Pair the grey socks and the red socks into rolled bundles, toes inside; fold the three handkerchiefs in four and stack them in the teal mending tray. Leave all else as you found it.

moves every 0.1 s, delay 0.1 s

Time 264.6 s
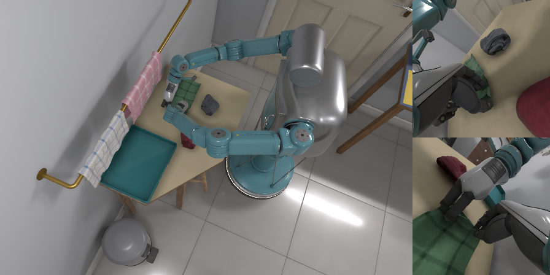C566 R486845441485599501462495408000t515540623i521554625m504555624e564800493 L502851429491599505461501408038t515480624i522427626m504427626e538772360

L500502500
hold
Li499500500
Lt500499501i499503500m500503500
L500501501t500496501i500506500m500506500
L500501502501500500500
L501501502t500495500i500506500m500506500
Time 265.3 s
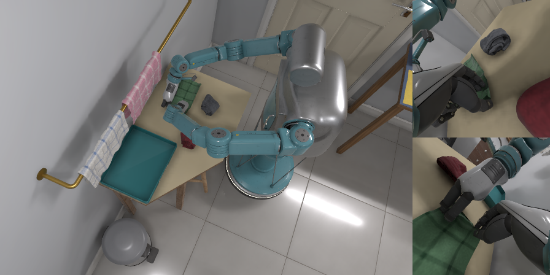C566 R486845441485599501462495408000t515540623i521554625m504555624e564800493 L503851429491599505461501408033t515478625i521430626m504431626e538772360

L501501502t500494500i500506500m500506500
L501501502i500506500m500506500
L501501502t500494500i500507500m500506500
L501501502501500500500t500494500i500507500m500506500
L501502502t500494499i500507499m500506499
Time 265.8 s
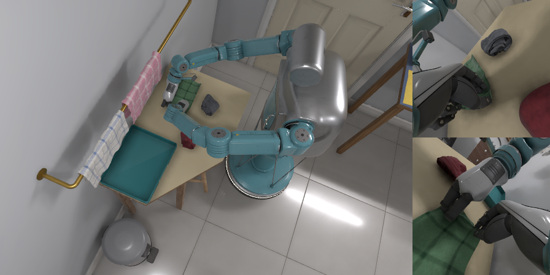C566 R486845441485599501462495408000t515540623i521554625m504555624e564800493 L503851430491599506461502408018t515471625i521437626m504439626e538773360

L501502502t500494499i500508499m500506499
L501502502t500495500i500508500m500506500
L501501502i500506500m500505500
L501502502t500496500i500508499m500505500
Lt500495500i500508498m500506500
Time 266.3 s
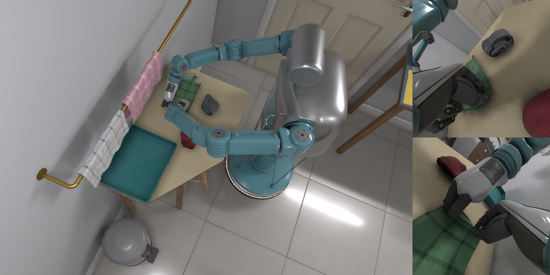C566 R486845441485599501462495408000t515540623i521554625m504555624e564800493 L504851432491599507461503408002t515465625i521446626m504448625e538773360

L500502501t500494500
Lt500497499i499503499m500501499
Lt500491497i499506497m501503498
L500502500t501487496i499509497m501505498
Lt501484495i499510496m501506498
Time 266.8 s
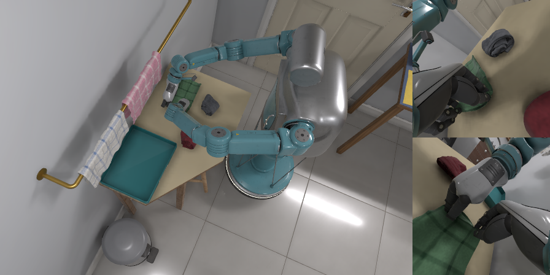C566 R486845441485599501462495408000t515540623i521554625m504555624e564800493 L504851432491599507461503408000t515464625i521451625m504451625e538773361

hold
hold
hold
R500497501499500500500 L501496501
R500494502498500500500 L502491501
R501491503497500501500 L502485502499499501500
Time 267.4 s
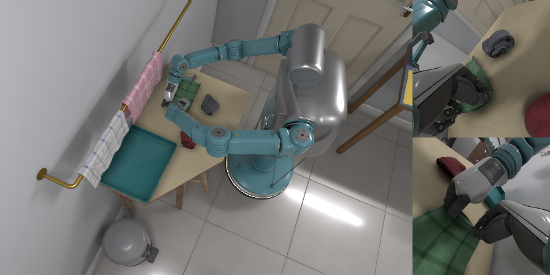C566 R486844441485599500462494408000t515540623i521554625m504555624e564800493 L504850432491599507461503408000t515463625i522450625m505452626e538772361

R501490503496499501500 L503482503499499502500
R501489503496499500500 L503481503499500502500t501488497i499508497m500503498
R501489503497500500500 L503482503t500491498i499506498
R501490503497500501500 L502483502500500501500m500503499
R501493502 L502486502500500501500
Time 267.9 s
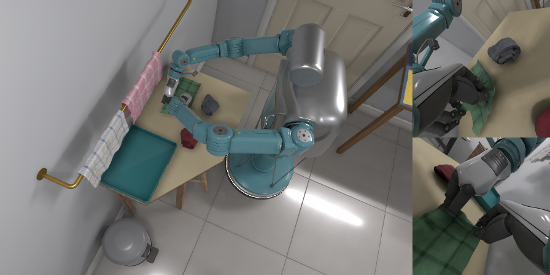C566 R487839443484599494463488408000t515540623i521554625m504555624e565800497 L506841434488599505462500408000t515463625i522450626m505452626e538764359

L501492501500500501500
R500499500499500500500
hold
hold
R500500500
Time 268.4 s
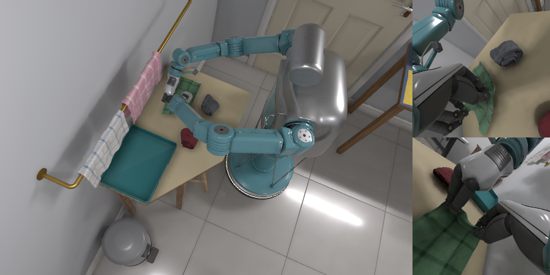C566 R487837443483598492463486408000t515540623i521554625m504555624e566800498 L506838434487599505462500408000t515463625i522450626m504452626e538761358

hold
R500503497502500499500 L499499499504501499500
R501506493503500499500 L499498498508502499500
R501508489505500499500 L498497496511502498500
R501509488505501499500 L498496495513502497500
R501509488505501499500 L497495495514502497500
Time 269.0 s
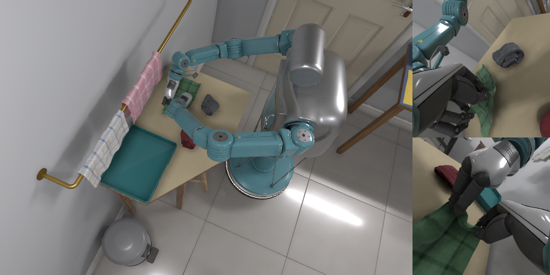C566 R487840440485599497463491408000t515540623i521554625m504555624e565800496 L505837434490598517460512409000t515463625i522450626m504452626e539765354

R501510488505501499500 L497496496514502498500
R501508489505501499500 L497497496513502498500
R501507491504500499500 L497498496510502499500
R500504496503500499500 L499499498506501499500
L500499500
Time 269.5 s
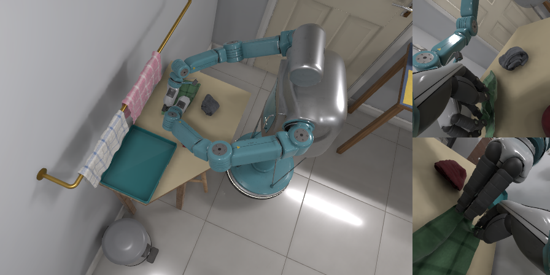C566 R488844435487599505462500408000t515540623i521554625m504555624e563799490 L504835432495592538457533416000t515463625i522450626m504452626e540775347

R500500500
hold
hold
Rt500499500i500501500m500502501
Rt500491501i500509501m500509501
Rt500482501i500518501m500514501
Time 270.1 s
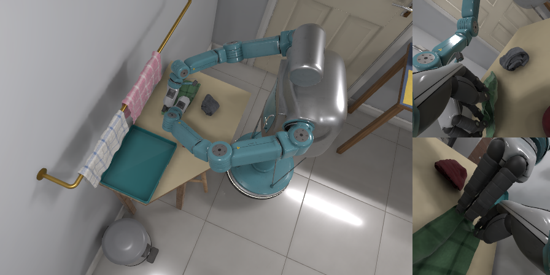C566 R488844435487599506461500408001t515540623i521555625m504556625e563798489 L504835432495592539458534416000t515463625i522450626m504452626e540776347

Rt500480501i500518501m500513500
Ri500513500m500513500
hold
hold
hold
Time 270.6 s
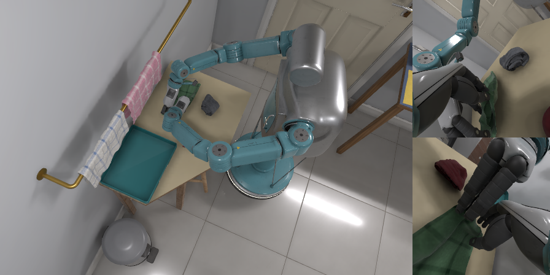C566 R488844435487599506461500408041t515519625i521575626m504575625e563798489 L504835432495592539457534416000t515463625i522450626m504452626e540776347

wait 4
R500499500
hold
hold
R499500499
hold
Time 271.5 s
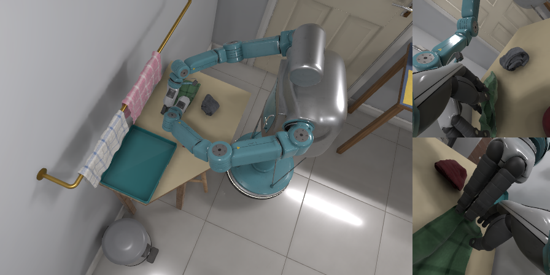C566 R487844435487599506461500408042t515518625i521575626m504576625e563798489 L504835432495592539458534416000t515463625i522450626m504452626e540776347

hold
R500499500
hold
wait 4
R501501498 L500501500
R501502497 L500503500
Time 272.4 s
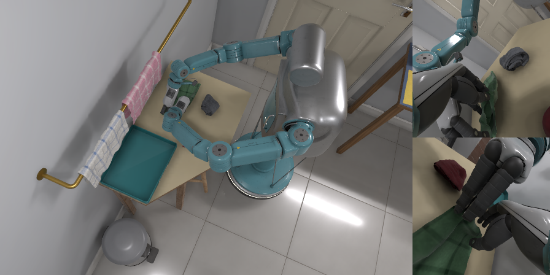C566 R487844435487599506461500408042t515518625i521575626m504576625e563798488 L504835432495592539458534416000t515463625i522450626m504452626e540776347

R502504496 L501504500
R502505497 L501504500500500501500
R502507496 L501504500
R502509496501500500500 L501504499
R502510497 L500504499
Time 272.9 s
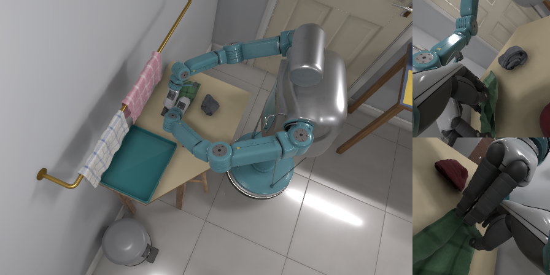C566 R488846433487599506461500408042t515518625i521575626m504576625e563799488 L504836432494592539457533416000t515463625i522450626m504452626e540777347

R502510498 L500504500
R501510499 L501504501501500501500
R501509500 L501503500
R500506500
R500502500
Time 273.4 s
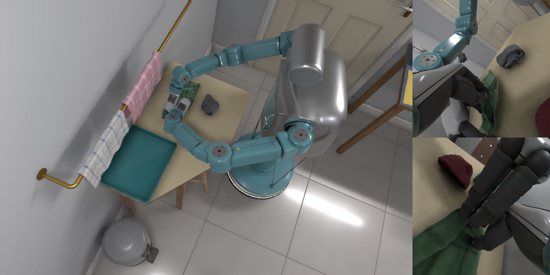C566 R489851432487599507461501408042t515518625i521575626m504576625e564801486 L505838432494591540457534416000t515463625i522450626m504452626e541778347

R500502501501501499500
hold
Ri500501500
hold
R501502501t500507500i500495500m500495500
R502502502t500506500i500496500
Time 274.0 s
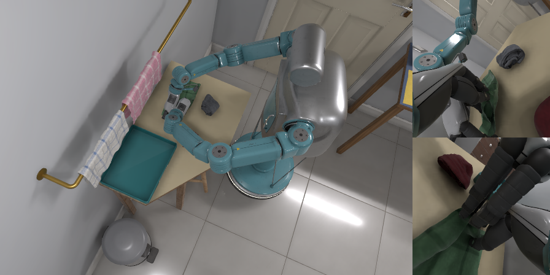C566 R489851432488599507461502408042t515518625i521575625m504576625e564800486 L505838432493591540457534416000t515463625i522450626m504452626e541778347

R502502504t500506500i500495500m500495500
R502502505t500505500i500495500m500495500
R501502505501500499500t500505500i500495500m500495500
R501502504t500505500i500494500m500495500
R501502504t500505500i500494500m500495500
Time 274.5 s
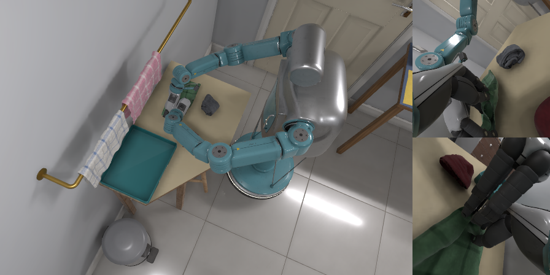C566 R490851433488599507461502408027t515527625i521571626m504567625e564801487 L505838432493591540457534416000t515463625i522450626m504452626e541778347

R502503505501500500500t500504500i500493500m500495500
R502503505t500504500i500493500m500495500
R502503505t500505500i500492499m500495500
R502503505t500505500i500491499m500495500
R502503505t500505500i500492499m500495500
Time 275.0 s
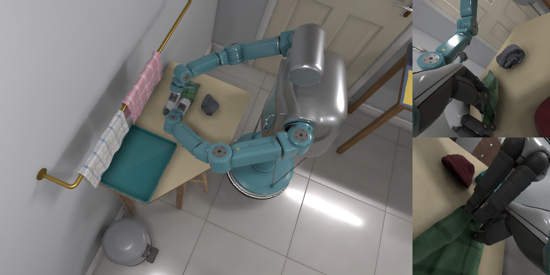C566 R490851434488599507461502408013t515534625i521563626m504560625e565802489 L505838432493591540457534416000t515463625i522450626m504452626e541778347

Rt500505500i500494500m500495500
R501502504t500505500i500494500m500495500
R501503504t500505500i500493500m500495500
R501503504t500506500i500492499m500494500
Rt500507499i500491498m500494499
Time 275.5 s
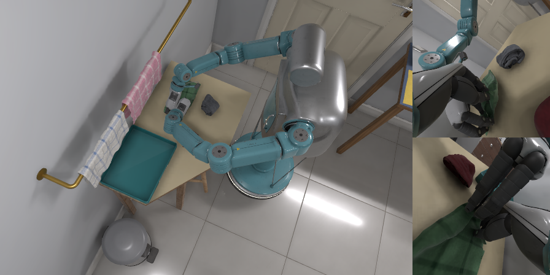C566 R491851436488599507461502408000t515540625i521557627m504553626e565802490 L505838432493591540457534416000t515463625i522450626m504452626e541778347

Ri500490497m501494499
Rt500509497i499491497m501497498
Rt501514495i498488496m501496497
Rt501519493i498486495m500495497
hold
hold
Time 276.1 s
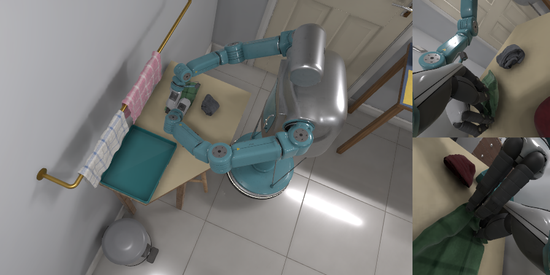C566 R491851436488599507461502408000t515540626i521554627m504550625e565802491 L505838432493591540457534416000t515463625i522450626m504452626e541778347

Rt502517494
hold
R501502502
R501498502499500500500 L500499501499500500500
R500493503497499501500 L500498501498500500500
R499488503496499501500 L501496501497500501500
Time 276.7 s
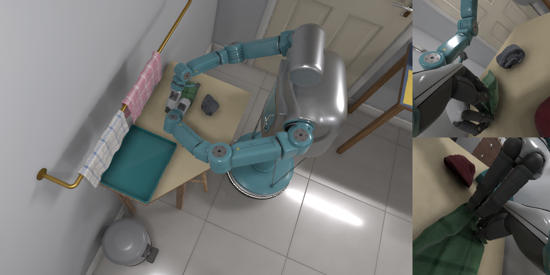C566 R491850436488599506461501408000t515540625i522554627m503550625e565802491 L505838432493592539457533416000t515463625i522450626m504452626e541778347

R498485503495499501500t501513496i498489496m501496498 L501496501497499501500
R498483504494499502500t501510497i499492497m501498499 L501496501496499501500
R498483505494499502500 L501496501496499501500
R498483505494499502500 L501495502496499501500
R497484505494500502500 L501495501496499501500
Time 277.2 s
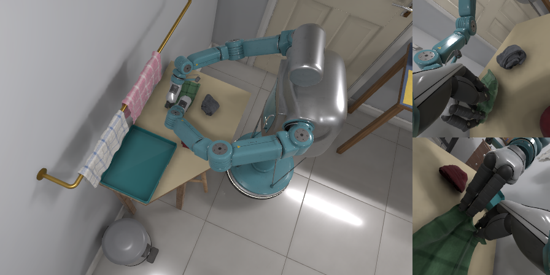C566 R490842438484599497463491408000t515540625i522554626m504550626e566802496 L505836433491594533458527413000t515463625i522450626m504452626e540774347

R498485505494500502500 L501496501497500501500
R498486505494499502500 L501496501497500500500
R498489505495499501500 L501497501497499500500
R498492503496499501500 L501497501
R499495502 L501498501499500501500
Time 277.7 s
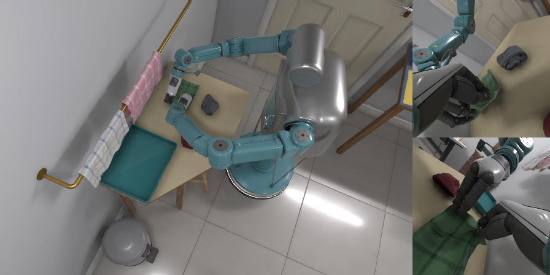C566 R489835440481597487464481409000t515541625i522554626m504550626e567802500 L505834433490596528459521411000t515463625i522450626m504452626e540769348

hold
L500500500
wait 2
R500498501499500500500 L500498501
R500494503497500501500 L500494502
R500491505494500502500 L500491503
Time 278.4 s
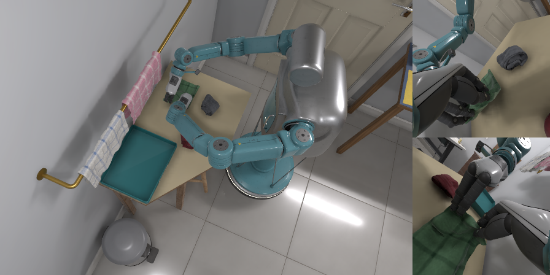C566 R489834440481597485465479409000t515541625i522554626m504550626e567802500 L506833433489596527458520411000t515463626i522450626m504452626e540768348

R500489505493500502500 L500489503499500500500
R499488505493500502500 L499488503
R499486506492500503500 L499486503499500500500
R499485506491500503500 L499485504
R499485506491500503500 L499484504499500500500
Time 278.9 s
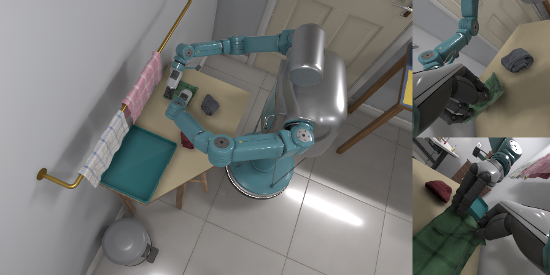C566 R488828443476594474466467412000t515541625i522554626m504550626e570804504 L505827435489596526458519411000t515463626i522450626m504452626e539764349

R498484505491500503500 L497483503499499500500
R497483505490500503500 L497483501
R497484505490500503500 L497483501499500501500
R497484505490500503500 L497483501
R497483504490500504500 L496483501499500500500
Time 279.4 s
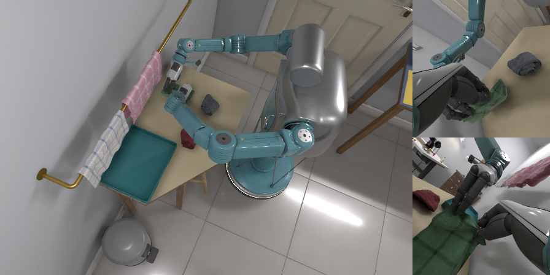C566 R487819445471586458469450419000t515541625i522554626m504550626e572806506 L504818436488596525459518411000t515463626i522450626m504452626e539759351

R496483503490500504500 L496483500499499500500
R496484502490500504500 L496483499
R496485502490500503500 L496483498499500500500
R496485502491500503500 L495484498499500500500m500503498
R496486501491500503500t501511497i498491497m500497499 L495485498
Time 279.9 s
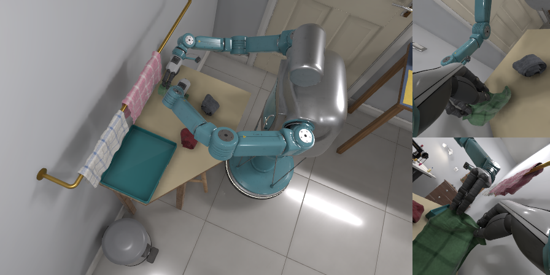C566 R485810446465575444473434430000t515541625i522554626m504550626e573807506 L502809436487597523459516410000t515463626i522450626m504452626e540754352

R496487500492500503500t501512496i498490497m500496498 L495486497499500500500i499507497
R496488500493500502500t501514495i498489496 L496487497t501489497m500504498
R496489500493500502500t502515495i499488496 L496488497499500500500t501491497
R496491500494500502500t502517494i499488495m500495498 L497491498t501490497
R497495500496500502500i498487495 L498494498t501489497i498508497
